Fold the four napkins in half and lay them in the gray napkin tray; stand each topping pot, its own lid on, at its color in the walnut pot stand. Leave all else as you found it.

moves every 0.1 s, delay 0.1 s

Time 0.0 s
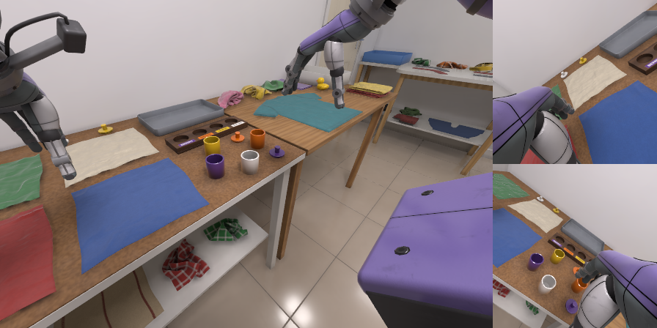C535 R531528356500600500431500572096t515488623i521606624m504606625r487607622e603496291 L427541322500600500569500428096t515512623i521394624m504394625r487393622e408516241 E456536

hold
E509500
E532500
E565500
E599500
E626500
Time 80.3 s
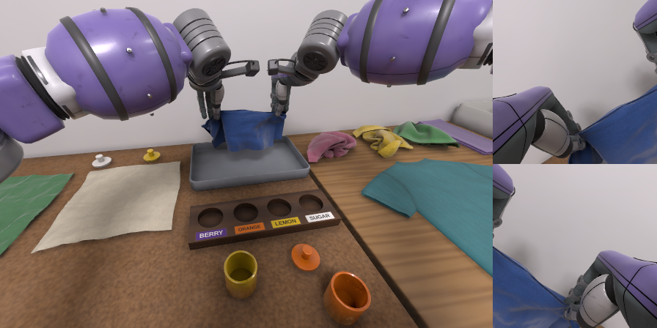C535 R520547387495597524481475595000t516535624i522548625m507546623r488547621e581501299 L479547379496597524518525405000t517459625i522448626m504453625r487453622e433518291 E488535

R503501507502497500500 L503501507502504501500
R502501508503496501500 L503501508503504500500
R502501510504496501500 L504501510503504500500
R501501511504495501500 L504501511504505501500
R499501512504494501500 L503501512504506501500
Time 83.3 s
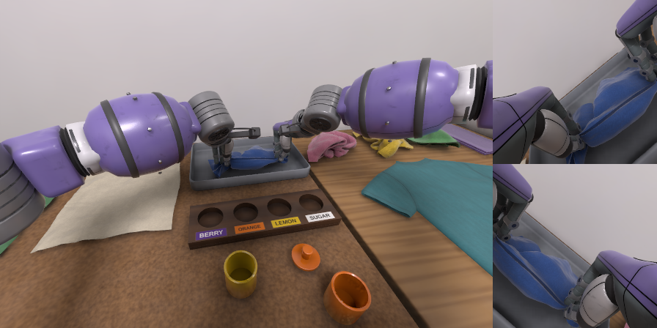C535 R524579379496599511468489594000t516535624i522548625m507546623r488547621e586512301 L485579371499599511505511401000t517458624i522448626m504453625r487453622e430533291 E488535

R501508493497500499500 L501508493497500499500
R501507494498500499500 L501506495497500499500
R501505495498499499500 L501505496498500500500
R501503497 L501504497
R501502499499500500500 L501502498499500500500
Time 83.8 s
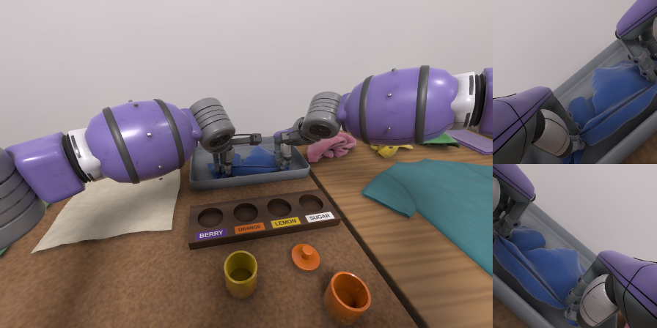C535 R525583375498600506468494594000t516535624i522548625m507546623r488547621e587513301 L486583368500600506505506400000t517458624i522448626m504453625r487453622e429535291 E488535

R500501499
hold
hold
R499498503500501500500 L499498503
R499495507 L498496506500499500500
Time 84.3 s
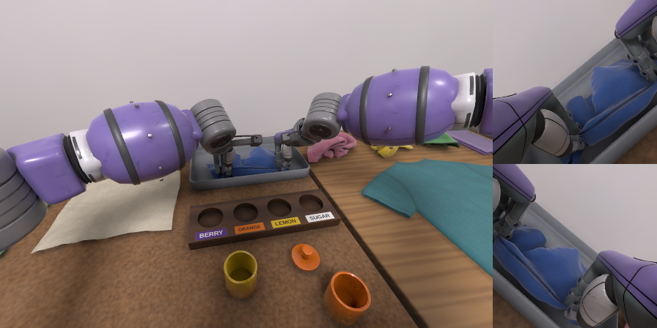C535 R525583374498600505468495595000t516535624i522548625m507546623r488547621e587513301 L486583367500600505505505400000t517458624i522448626m504453625r487453622e430535291 E488535

R498493509500502500500 L498494508500498500500
R498493510500502500500 L498492509500497500500e508492503
R498493509500502500500 L498493509500497500500
R498494507 L499494508
R499497504500501500500 L499497505500499500500
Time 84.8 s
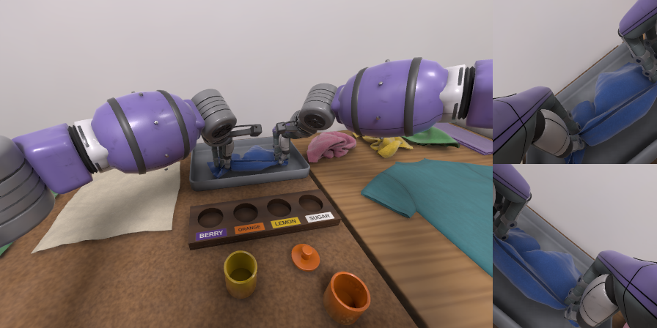C535 R524580379498600505471495596000t516535624i522548625m507546623r488547621e584512302 L485580371500600505509505401000t517458624i522448626m504453625r487453622e432532292 E488535

hold
L500500500
hold
Lt503465480i496525487m501510494
Lt501472487i497521491m501507496
Lt500480492i497516493m501505497
Lt499485494i498514494m500504498
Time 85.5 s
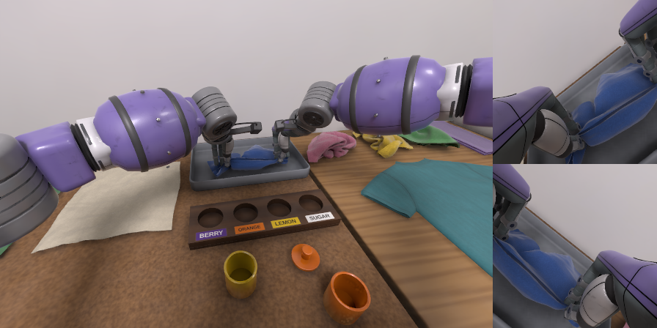C535 R524579380498600505472495596000t516535624i522548625m507546623r488547621e583512303 L485579372500600505510505401000t518458624i522448626m505453625r487453622e433532292 E488535

Lt498487496i496511496m499503499
L499500500t498488496i493508497m500502499
L498501499500499500500t499491497i496509497
L496501499t499492497i497509497
L495502499500498500500t499493498i498508497m500501499
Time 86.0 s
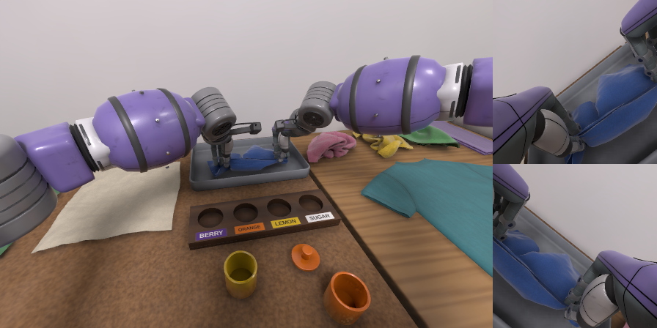C535 R524579380498600505472495596000t516535624i522548625m507546623r488547621e583512303 L484580372500600505511505401000t516460625i522448626m504453625r487453622e433532292 E488535

L495502498
L495502498500498500500t499493498
L494502499500498500500t499494498
L494502499500498500500
L494502499i499508497
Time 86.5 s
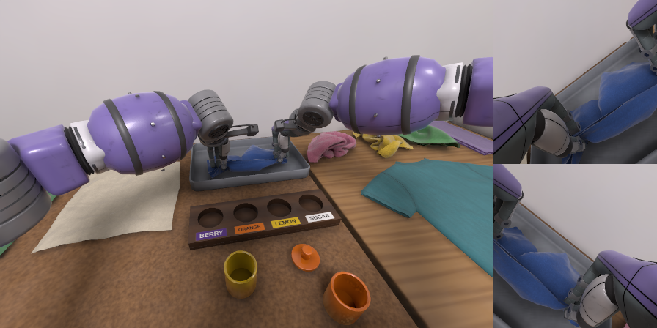C535 R523579380498600505471495596000t516535624i522549625m507546623r488547621e583512303 L482581371500600505514505401000t517460625i522447626m504452625r487453622e431533291 E488535

L495502499t498494498m500501500
hold
hold
L498500500500499501500
hold
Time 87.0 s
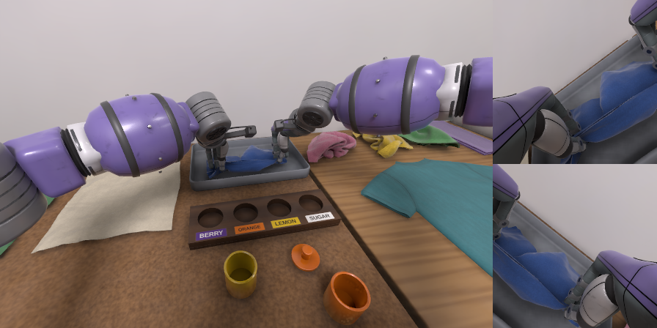C535 R523579380498600505471495596000t516535624i522549625m507546623r488547621e583512303 L481581371500600505514505401000t518461625i522447626m504452625r487453622e430533291 E488535

hold
R502501503 L498500504500499500500t498490497i499510497m500502499
R501501506500501499500 L499501509500498500500t499479492i498516494m501505498
R501501508500502499500 L500501512500497500500t501466483i497523489m501509495
R500500508500502500500 L501501513500497500500t503459477i495527486m501511494
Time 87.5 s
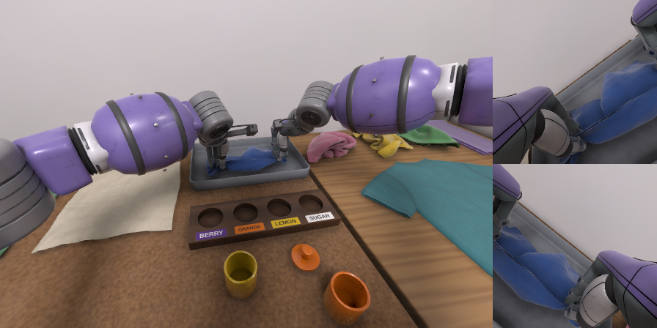C535 R523580381498600505472495596000t516535624i522549625m507546623r488547621e582512303 L481581373499600505517505402000t518461625i522448626m504453625r487453622e432533292 E488535

R500500507500502500500 L501500512500498500500m501510494
R500500506500502500500 L501500510500498500500i496527486
R499500504 L501500506
hold
hold
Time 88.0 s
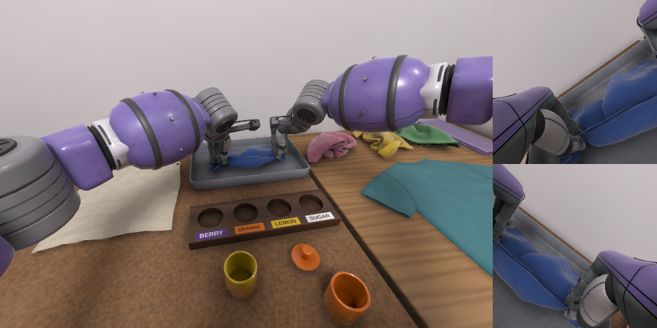C535 R523580384499600505475495597000t516535624i522549625m507546623r488547621e579513305 L482581378499600505520505402000t518459625i522448626m504455624r487453622e439534293 E488535

hold
Lt502465481i497523489m501505496r500497500
Lt499486493i499502498m500491500r500492500
Lt498513500i499484500m499475503r500476501
Lt498523500i500479499m500477502r499475500
Lt498528501i499478499m501484500r501482499
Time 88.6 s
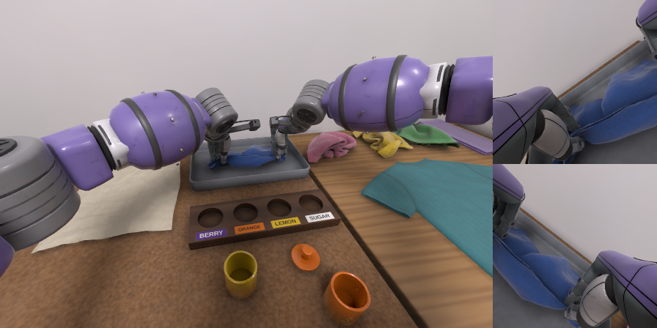C535 R523580384499600505475495597000t516535624i522549625m507546623r488547621e579513305 L482581378499600505520505402008t516462624i521440626m503439626r487437623e439534293 E488535

Lt499515500i500489499m501490499r501492499
Lt500505500
Li500501500
Lt500499500
hold
hold
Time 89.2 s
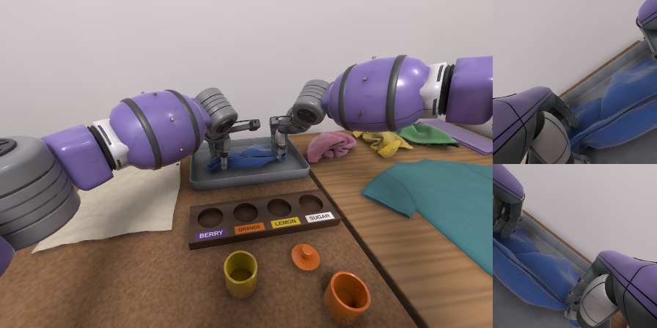C535 R523580384499600505475495597000t516535624i522549625m507546623r488547621e579513305 L482581378499600505520505402042t515482624i521425625m504425625r488425622e439534293 E488535

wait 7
L499500500500499500500
L498500499500497500500
L497498498500495500500
L496496497500494500500
L495495496500493500500
L495494495500493500500
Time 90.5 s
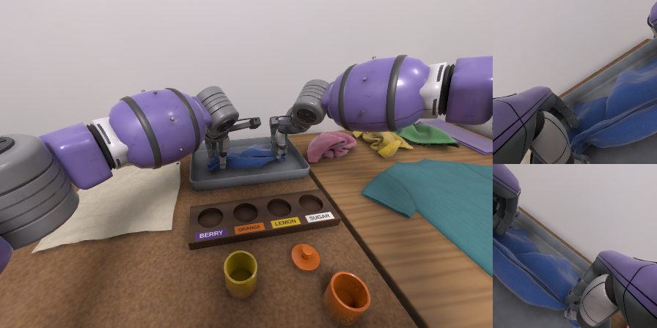C535 R523580384499600505475495597000t516535624i522549625m507546623r488547621e579513305 L480580377498600505528505404042t515482624i521425625m504425625r488425622e438533293 E488535

L494493495500493500500
L494491495500494500500e496491499
L495491496500495500500
L496493496500495500500
L498496497
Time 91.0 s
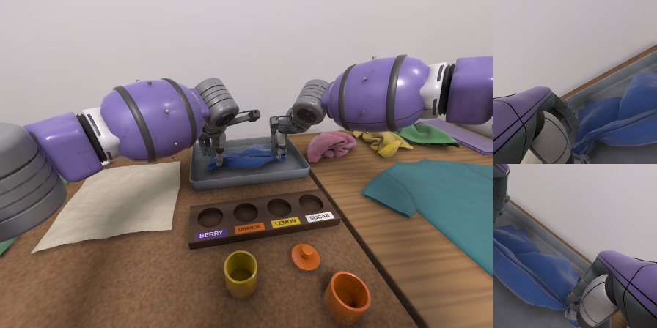C535 R523579384499600505475495597000t516535624i522549625m507546623r488547621e579513305 L477576374498600505538505408042t515482624i521425625m504425625r488425622e437530293 E488535

L499498499
hold
hold
L499502500
L499505500500501500500
L499508500499503500500
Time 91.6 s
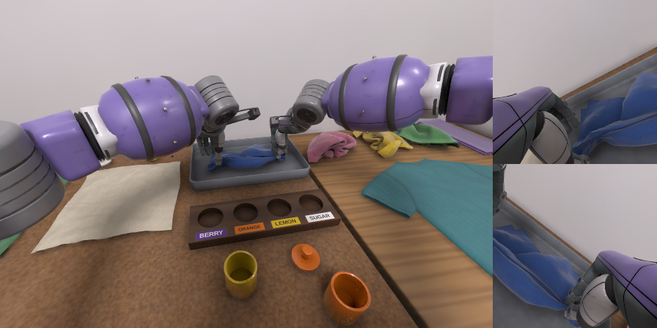C535 R523579384499600505475495597000t516535624i522549625m507546623r488547621e579513305 L477576374498600505540505408042t515482624i521425625m504424625r488425622e436529293 E488535

L498510500499504500500
L498511500500503500500
L499512500500503500500
L499511500499504500500
L498511500499504499500
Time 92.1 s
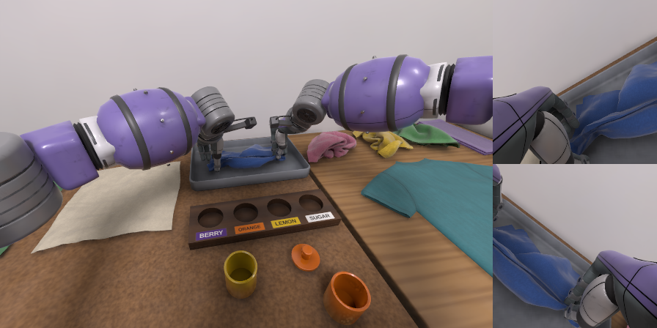C535 R523579384499600505475495597000t516535624i522549625m507546623r488547621e579513305 L476581374498600504535505406042t515482624i521425625m504425625r488425622e434532292 E488535

L498509500
L499506500500502500500
L500503500
hold
hold
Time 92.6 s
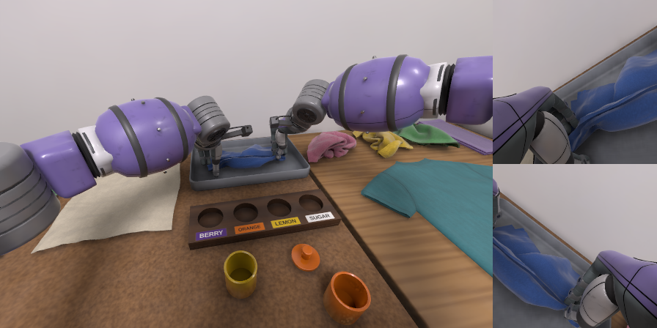C535 R523579384499600505475495597000t516535624i522549625m507546623r488547621e579513305 L476585374499600503530504405042t515482624i521425625m504425625r488425622e433535292 E488535

Lt500497500i500502500m500503500r500503500
Lt500495500i500505500m500505500r500505500
Lr500505500
Lt500495500i500505500m500505500r500505500
Lt500496500i500505500m500505500r500505500
Lt500496500i500505500m500505500r500505500
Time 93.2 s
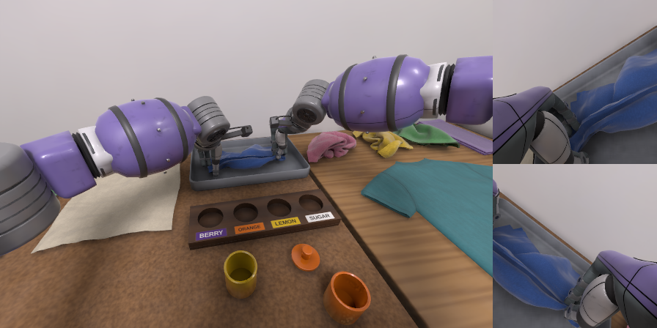C535 R523579384499600505475495597000t516535624i522549625m507546623r488547621e579513305 L475585374499600503530504405033t515478624i521430625m504430625r488430622e433535292 E488535

Lt500495500i500505500m500505500r500505500
Lt500495500i500505500m500505500r500505500
Lt500495500i500505500m500505500r500505500
Lt500495500i500505500m500505500r500505500
Lt500495500i500505500m500505500r500505500
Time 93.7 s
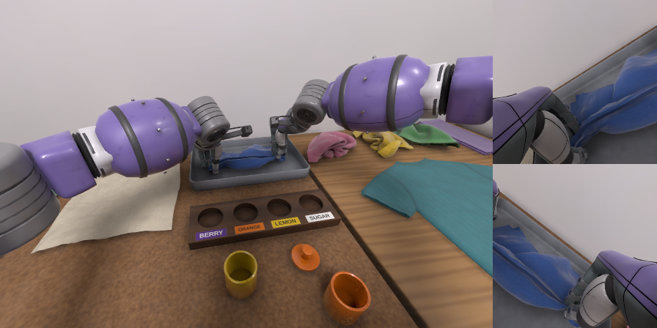C535 R523579384499600505475495597000t516535624i522548625m507546623r488547621e579513305 L475585374499600503530504405018t515471625i521438625m504438625r488438622e433535292 E488535

Lt500495500i500505500m500505500r500505500
Lt500495500i500505500m500505500r500505500
Lt500494500i500506500m500505500r500505500
Lt500494500i500506500m500505500r500505500
Lt500494500i500506499m500505500r500505500
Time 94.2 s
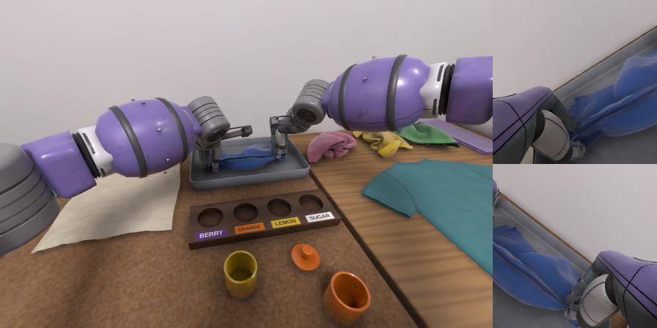C535 R523579384499600505475495597000t516535624i522548625m507546623r488547621e579513305 L475585374499600503530504405003t515464625i521445626m504446625r488446622e433535292 E488535

Lt500493499i500507498m500506499r500505500
Li500504499m500501499
Lt501481493i499512496m501505497
Lt503467485i498520491m501509495
Lt505458476i497526487m501512493
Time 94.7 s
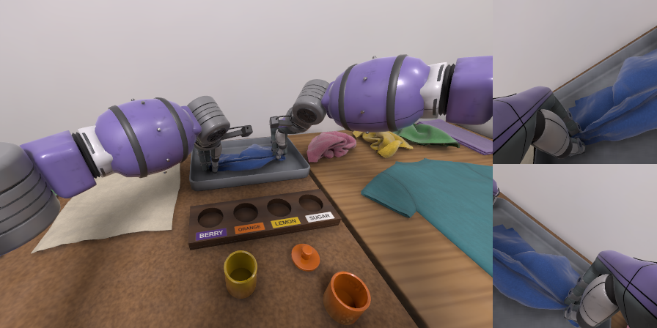C535 R523579384499600505475495597000t516535624i522548625m507546623r488547621e579513305 L475585374499600503530504405000t515462626i521448626m504449625r488452622e433535292 E488535

Lt505459477
hold
hold
Lt506459477
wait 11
R500497501501500500500 L499497501
R500494502501501500500 L498493502501501500500
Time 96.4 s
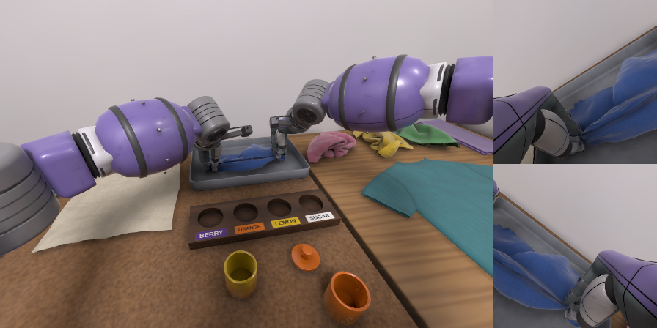C535 R523579384499600505475495597000t516535624i522548625m507546623r488547621e579513305 L475585374499600503530504405000t515460625i521447626m502451625r488453622e433535292 E488535

R500489503502501500500 L498489503502502500500
R499486503502501501500 L498485503503503501500
R499483504503502501500 L497481504503503501500
R499481506504502501500 L496478505503503501500e495487498
R498480506504502501500 L496477506504504501500m503511495
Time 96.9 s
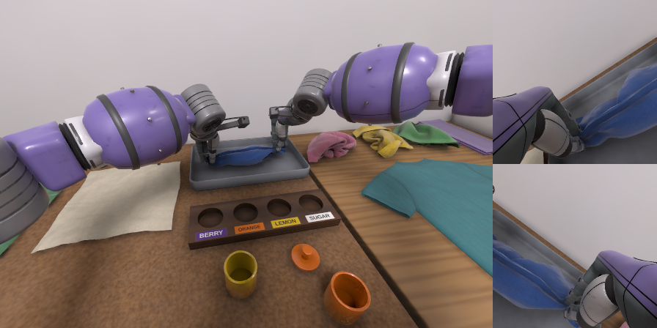C535 R522572386498600509477491597000t516535624i522548625m507546623r488547621e579510304 L474577376498600508526508404000t515460625i521447626m502451624r488453622e431532291 E488535

R499480506504502501500 L497476506504504501500
R499480506504502501500 L498477506504503501500
R499480507505501501500 L498477506505503501500m501511494
R498481506505501501500 L498478506506502501500
R498481506506500501500 L498478507506501501500
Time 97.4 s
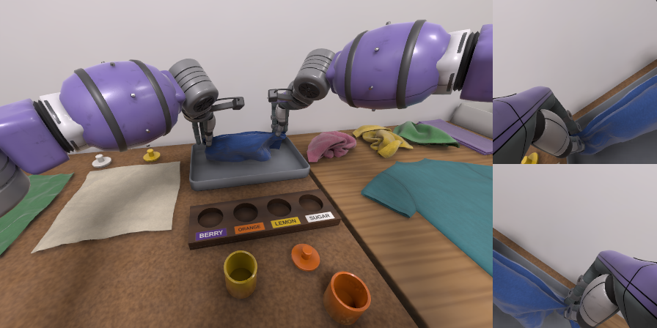C535 R522562390496598517480482596000t516535624i522548625m507546623r488547621e579507303 L473565379497599516520516403000t515460625i522447626m504451625r488453622e429526291 E488535

R499481506506500501500 L498478507506500501500i497527486
R500483506506500501500 L498479507506500501500e499489498
R499483506506501501500 L498479507507500501500
R498483506505501501500 L498480507507500501500
R498486505505500501500 L499483506505501501500
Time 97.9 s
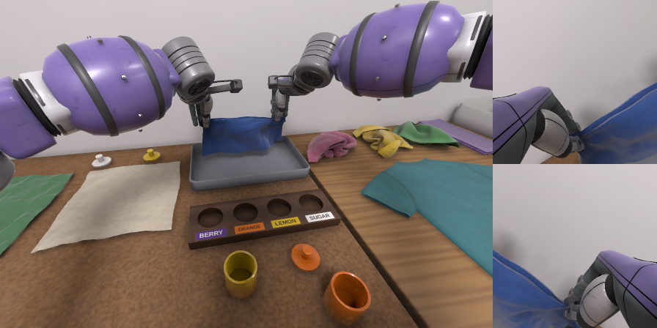C535 R521552393495596528482472594000t516535624i522548625m507546624r488547621e579504302 L471553383495596527519528406000t515460625i521447626m503451625r488453622e429521290 E488535

R499489505504500501500 L499486505504500501500
R500493504503500500500e502503500 L499490503503500501500
R500494502502500500500e501501500 L499493502503500501500
Re501501500 L499496502
hold
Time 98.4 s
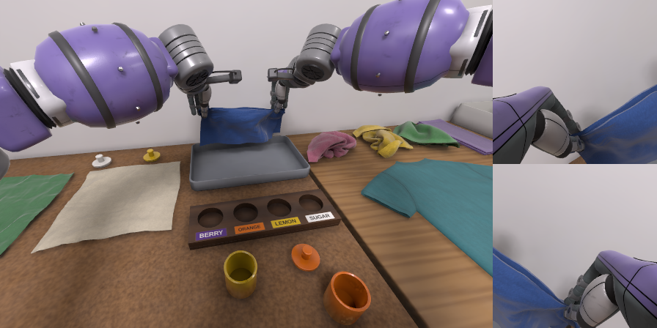C535 R521547395494594533482466592000t516535624i522548625m507546624r488547621e579503302 L471547386493594534518534408000t515459625i521447626m503451625r488453622e429519290 E488535

hold
R500500501
hold
hold
hold
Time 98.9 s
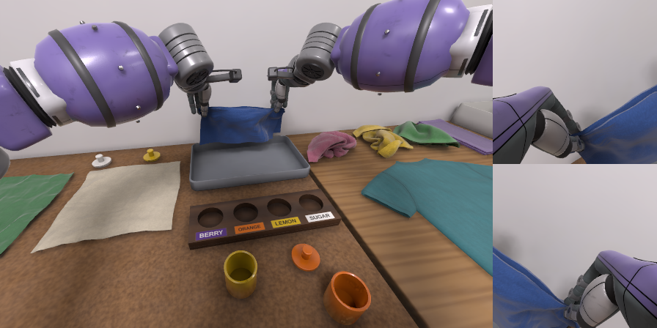C535 R520547396494594533482466592000t516535624i522548625m507546624r488547621e579503302 L471547386493594534518534408000t515459625i521447626m503451625r488453622e429519290 E488535

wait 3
R500500501 L500500501
R500500503501500500500 L499500503
R499501506 L499501505501500500500
R499501507502500501500 L498501507502500500500
R499502507502500501500 L498502508502500500500
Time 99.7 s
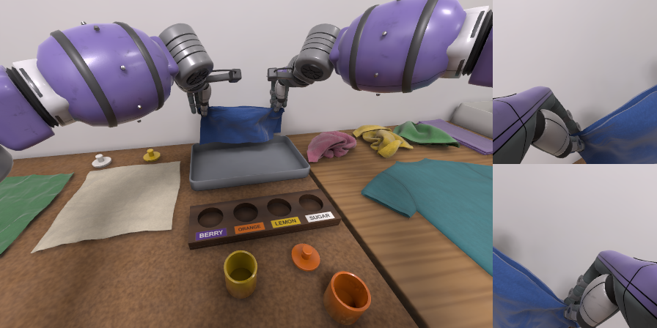C535 R520547397494594534482465592000t516535624i522548625m507546624r488547621e578504302 L471547387493594534518535408000t515459625i521447626m503451625r488453622e430520290 E488535

R500502508502500500500 L498502508502500501500
R500504508503500500500 L498504508503500501500
R499505508503500501500 L498505507503500500500
R499507507503500501500 L497507507503500500500
R499507506503500501500 L498508506503500501500
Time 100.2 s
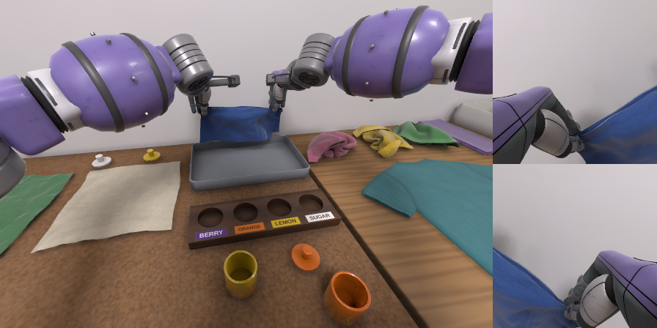C535 R520549401492592538482461590000t516535624i522548625m507546624r488547621e577506304 L470548391493592538518539410000t515459625i521447626m503451625r488453622e431522291 E488535

R500510505503501500500 L498509505504500501500
R501511505504501501500 L499511504504500501500
R501511503504500501500 L498512502504500500500
R501512501504500501500 L499512501503500500500t505460477e496505499
R500514498 L500514499502500500500
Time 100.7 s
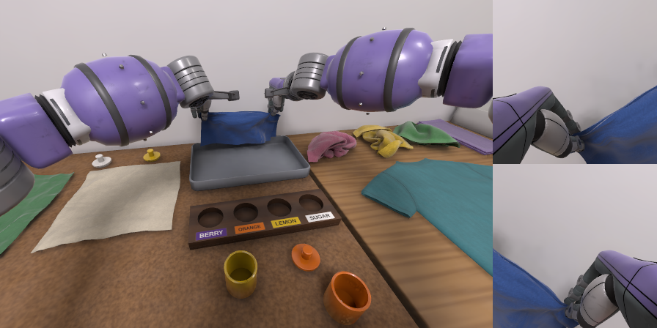C535 R520553404491590544483456588000t515538623i522549625m507544623r488547621e577510305 L469553394491589544517545412000t515459625i521447626m503451625r488453622e431526291 E488535

R501516496501500500500 L501515496501500501500
R502516493 L501517493
R502516491 L501515491501500500500
R503514488 L501514488
R503512487 L503513486
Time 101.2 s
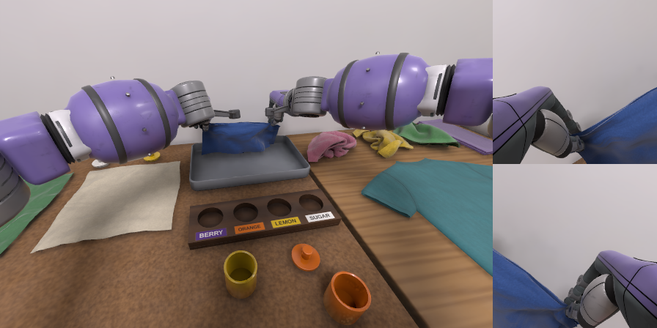C535 R520561401491588546483453587000t515538623i522549625m507544623r488547621e580514305 L469561392491588546517547413000t515459625i521447627m503451625r488453622e428529290 E488535

R503511485 L503511485
R504511484 L503510484e491502496
R504510482 L503510483e491501496
R504509482 L503509482
R504510483 L503511482
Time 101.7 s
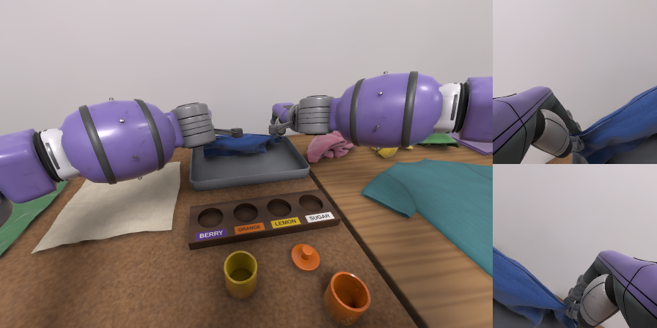C535 R522567393491588546484453587000t515538623i522549625m507544623r488547621e586517302 L471567384491588547517548414000t515459625i521447627m503451625r488453622e423532288 E488535

R503510484 L503510484
R504512484 L504511484
R504511485 L503511485
R503511486 L503511486
R503511486 L503511486e496502498
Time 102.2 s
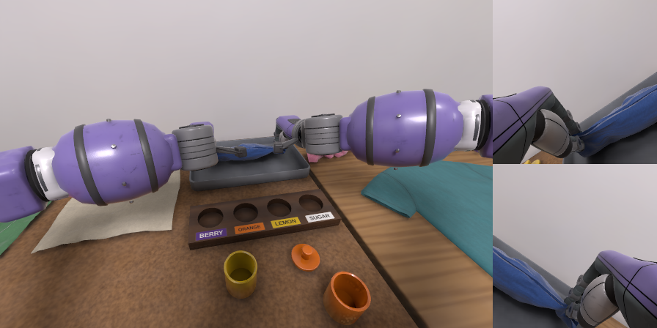C535 R524573384491588546484453587000t515538623i522549625m507544623r488547621e592520299 L473573375491588547517548414000t515459625i521447627m503451625r488453622e419536286 E488535

R503511487 L503510487
R503509488 L502508488
R503507490 L501508489
R502507491 L501507491
R501506492 L502506493
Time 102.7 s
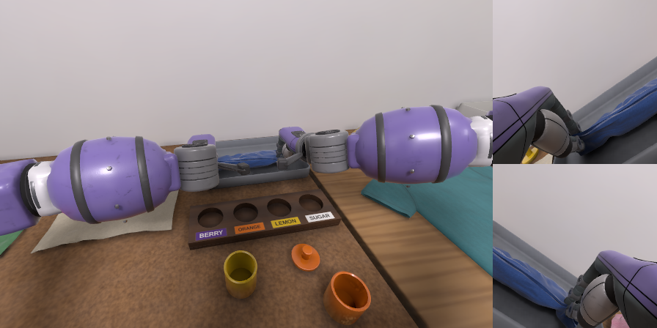C535 R525578378491588546484453587000t515538623i522549625m507544623r488547621e595523297 L474578368491588547517547414000t515459625i521447627m503451625r488453622e417538285 E488535

R502506493 L502506494
R502505495 L501504495
R501503497 L500503496
R500501498 L500502497
hold
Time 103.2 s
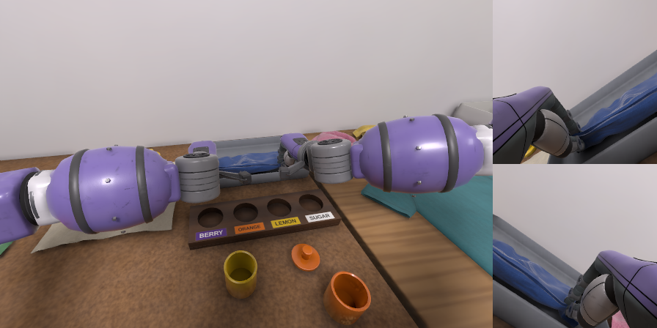C535 R526580374491588546483453587000t515538623i522549625m507544623r488547621e597524296 L475580365491588547517547414000t515459625i521447627m503451625r488453622e417539285 E488535

hold
hold
R500499501499500500500t505534483 L500498501498500500500
R500497501497500499500t504528487i497483492m498498498r500503501 L500497501497500499500t504468483i498521490m501506495r499497500
R500496500497500499500t502509496i499500499m499508501r499511501 L500496501497500499500t501490494i499504497m501494498r500492500
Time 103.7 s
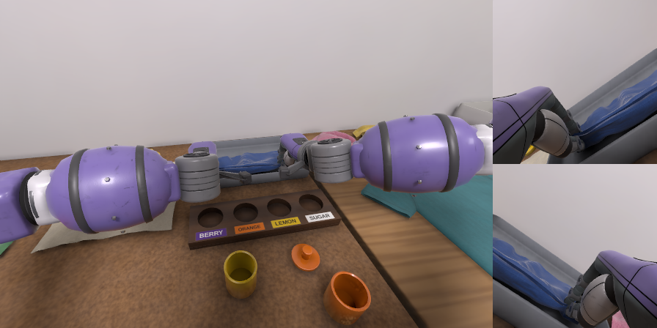C535 R526580374491589545484454587000t515539623i522550625m506544622r488547621e597524296 L475580364491589545517546413000t515459625i521447627m503451625r488453622e417539285 E488535

R500496500497500499500t501492501i499511500m499517503r500515500 L499496500497500499500t500509499i500489500m501488500r500483500
R500498500498500500500t501487502i499516500m499520504 Lt500515500i500487499m501485501r500487500
Rt500484502i499516499m499515502r501509500 L500499500499500500500t500517502i500487499m500487502r500491500
R500500500t500493501i500508500r500506500 L501500500t500509501i500494499m500493501r500495500
Lt500502500i500499500m500498500
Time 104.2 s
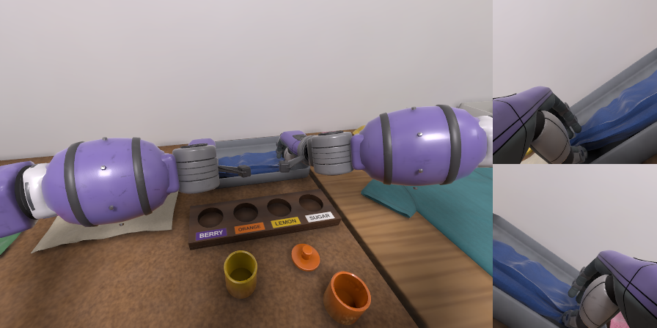C535 R526579374492591542483458589024t515527624i521567625m504565625r488564622e596522296 L475579364492591542518542411024t515473624i521433625m504434625r487436622e417538285 E488535

Rt500501500i500499500
R500499500 L500499500r500499500
R500496499499500500500 L500496499499500500500i500501500
R501491498498500500500 L500491498498500500500
R501485497496500499500 L500485496496500499500e497487499
R502481495495500499500 L500480494495500499500e497483499
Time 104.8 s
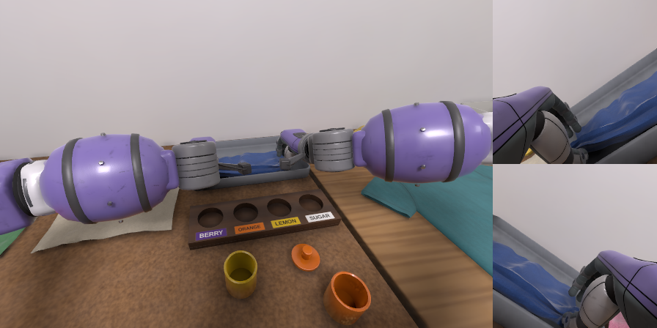C535 R526577374492591540483459590025t515527624i521567625m504566625r487567621e597520296 L475577364492591540518541411025t515473624i521434625m504433625r487433622e417537285 E488535

R502477493494500499500 L499477492494500499500e497483499
R502475491494500498500 L498475490494500499500e496483498
R500475489494499498500 L497474488494500499500
R499475487494499499500 L497475486494500499500
R499476486493500499500 L496476485493500499500
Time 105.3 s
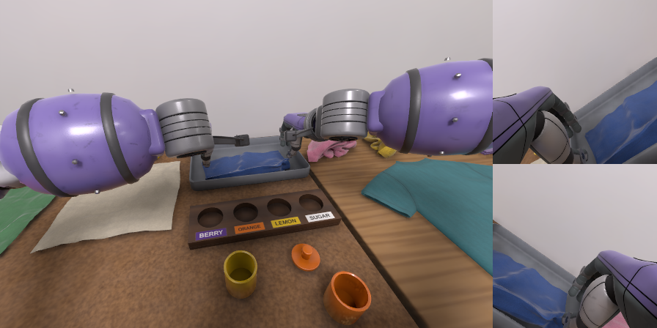C535 R527565369494595531482469593024t515527624i521567625m504566625r487567621e598512293 L474565359494595531518531407025t515473624i521434625m504433625r487433622e415527284 E488535

R498476484493500499500 L496476483493499499500
R496476482494500498500 L494476482494499499500
R495477481494499498500e500489495 L494478480494500499500e492484493
R495480482494499499500 L494480481494500499500
R496483483495500499500 L494483482495500499500
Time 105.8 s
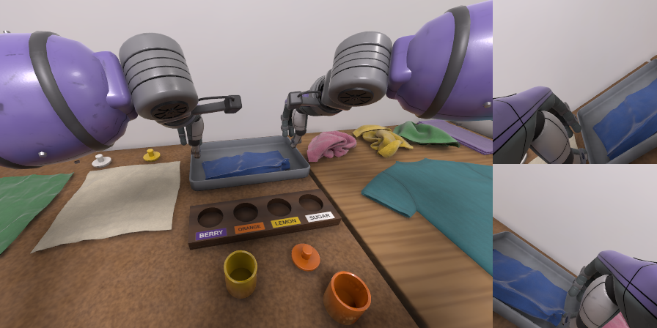C535 R525553360496598520480480596024t515527624i521567625m504566625r487567621e598504289 L472553349496598520519520404025t515473624i521434625m504433625r487433622e411520281 E488535

R496487487496500499500 L496488486496500499500
R497491491 L496492490
R499495495 L498495495
R500499498499500500500 L500498499499500500500
hold
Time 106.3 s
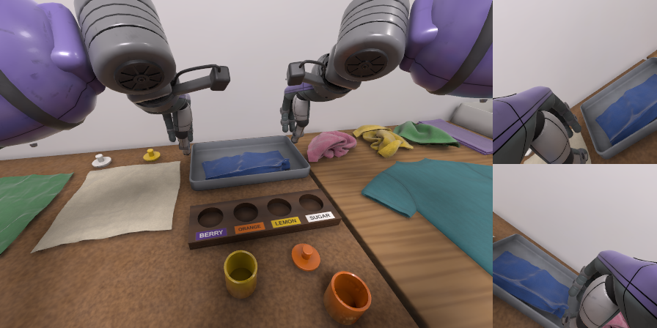C535 R524546353497599514480486597024t515527624i521567625m504567625r487567621e598501288 L469547342497599515520515403025t515473624i521434625m504433625r487433622e408516278 E488535

L500501500
L499501500t500503500i500496500m500497500r500496500
L494501500t500509500i500491500m500491500r500491500
L487500501t500511500i500489500m500489500r500489500
L479500501499500500500i500492500
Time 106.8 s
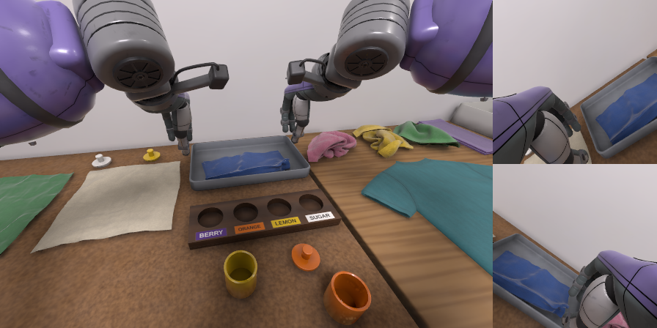C535 R524547353497599513480486597024t515527624i521567625m504567625r487567621e597500288 L469547342497599514520514403032t515476624i521430625m504430625r487429622e408517278 E488535

L472501501
L465503501499500499500e479503482
L460504501498500499500
L456505501
L456507501498500500500
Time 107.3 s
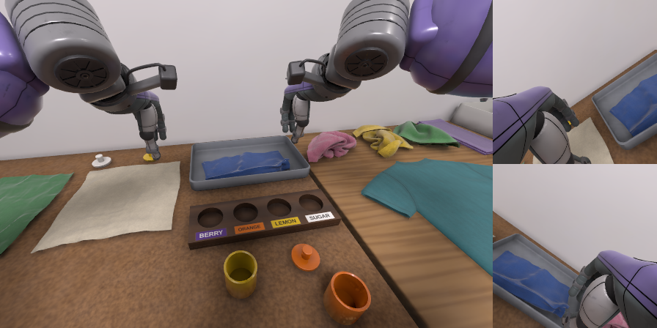C535 R524547353497599513480486597024t515527624i521567625m504567625r487567621e597501288 L453548343498599511520512403048t515484624i521422625m504422625r487421622e398519270 E488535

L456509501498499500500
L457509500498500500500e483505478
L459510500498500500500
L460511501498500499500
L461515501
